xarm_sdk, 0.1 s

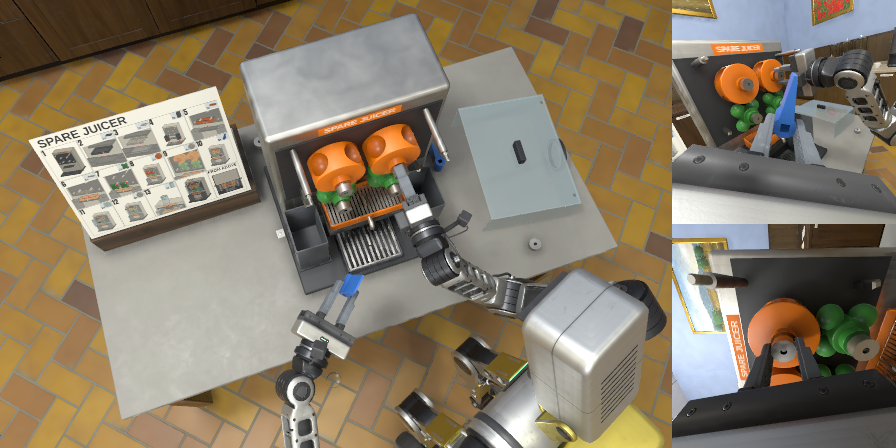R 536 -110 386, 93 -38 0, -8 -20 -98, 31. L 436 133 350, 36 -93 0, -86 -33 -38, 26. Base. Camera 273 300 1430, 25 -22 -95, -67 -75 0
right.set_servo_cartesian([535.9, -110.1, 385.7, -90.0, -12.5, -112.2])
right.set_gripper_position(240)
left.set_servo_cartesian([436.1, 132.5, 349.5, -90.0, -67.8, -159.1])
left.set_gripper_position(204)
base.move(0.0, 0.0, 0.0)

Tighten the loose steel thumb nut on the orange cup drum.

right.set_servo_cartesian([535.2, -111.0, 384.4, -90.0, -12.7, -112.1])
right.set_gripper_position(2)
left.set_servo_cartesian([435.9, 132.2, 349.8, -89.9, -67.8, -159.1])
left.set_gripper_position(11)
base.move(-0.1, 0.0, 0.0)
